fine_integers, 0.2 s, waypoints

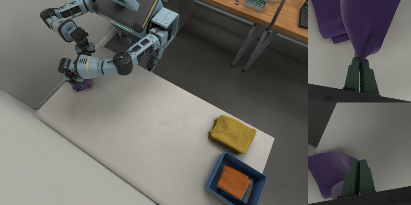R 384 -132 922, 0 0 -100, -71 71 0, 4. L 575 -53 900, -1 0 -100, -43 90 1, 5. Base. Camera 800 650 1898, -35 -22 -91, -54 84 1
38382,-13155,92229,12013,-29009,-23,441,57468,-5340,90047,6916,-30542,-104,460,0,0,0

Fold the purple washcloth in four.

38526,-12983,94129,13018,-28572,-22,0,56786,-3431,92647,8635,-30097,-94,0,-1,-14,0
